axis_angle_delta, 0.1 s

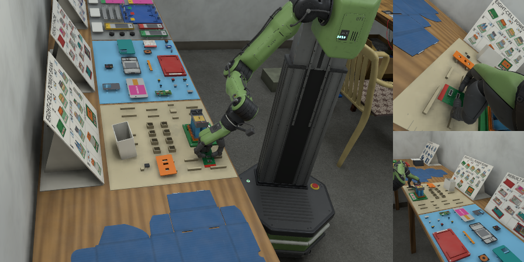R 435 -475 14, -4 -2 -100, 25 -97 1, 9, tips 18 30 107, 18 65 108, 6 43 74, -10 40 66. Base. Camera 1535 -596 922, -81 5 -59, -1 99 10

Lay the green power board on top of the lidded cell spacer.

position: 0.0 0.0 -0.3; gripper: 0.9; thumb: 0.0 0.0 0.0; index: 0.0 0.0 0.0; middle: 0.0 0.0 0.0; ring: 0.0 0.0 0.0
base: 0.0 0.0 0.0
